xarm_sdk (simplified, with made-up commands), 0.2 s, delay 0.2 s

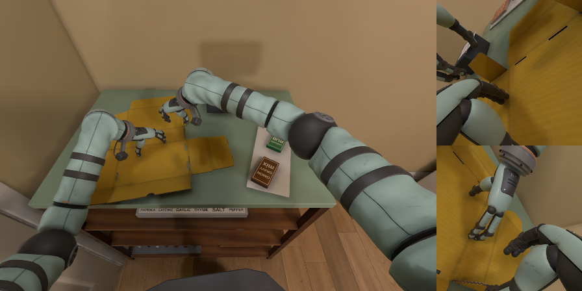R 625 63 94, 29 -6 -95, 29 96 3, 51, tips 13 8 105, 17 67 106, 4 75 105. L 578 162 19, 12 6 -99, -56 83 -2, 81, tips 12 7 103, 18 -89 104, 4 -91 106. Base. Camera 126 -9 536, 64 -9 -76, -12 -99 1
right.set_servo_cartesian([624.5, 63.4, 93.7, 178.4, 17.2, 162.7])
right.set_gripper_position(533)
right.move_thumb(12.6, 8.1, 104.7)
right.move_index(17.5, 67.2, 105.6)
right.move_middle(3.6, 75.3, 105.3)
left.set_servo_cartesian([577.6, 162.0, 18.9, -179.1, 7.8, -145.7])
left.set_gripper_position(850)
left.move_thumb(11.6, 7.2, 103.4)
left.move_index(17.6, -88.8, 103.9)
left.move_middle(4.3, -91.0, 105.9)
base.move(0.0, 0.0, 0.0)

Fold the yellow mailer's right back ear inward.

right.set_servo_cartesian([639.8, 58.4, 100.2, 178.9, 32.3, 173.5])
right.set_gripper_position(263)
right.move_thumb(12.6, 21.0, 104.7)
right.move_index(17.5, 56.2, 105.6)
right.move_middle(3.6, 59.1, 105.4)
left.set_servo_cartesian([570.8, 150.0, 4.8, -179.0, 7.8, -145.4])
left.move_thumb(12.5, 9.9, 103.2)
left.move_index(17.7, -89.6, 104.4)
left.move_middle(3.9, -90.5, 105.4)
base.move(-0.1, 0.1, 0.0)
